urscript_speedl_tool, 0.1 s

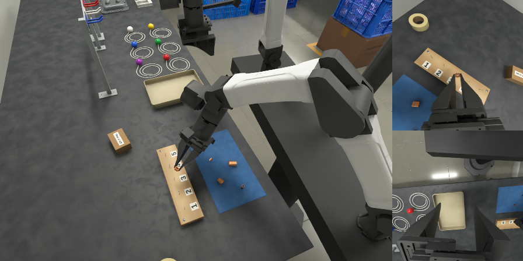R 48 430 703, 8 100 2, 18 0 -98, 75. L -42 550 312, -47 78 -41, -83 -23 51, 12. Camera 634, 1 79 62, 100 -1 0

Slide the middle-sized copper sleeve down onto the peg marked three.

speedl(in_tool([0.000, 0.000, 0.000, 0.00, 0.00, 0.00]), a=5) # right
rq_move(0) # right
speedl(in_tool([-0.002, -0.019, 0.050, 0.09, 0.06, 0.75]), a=5) # left
rq_move(249) # left
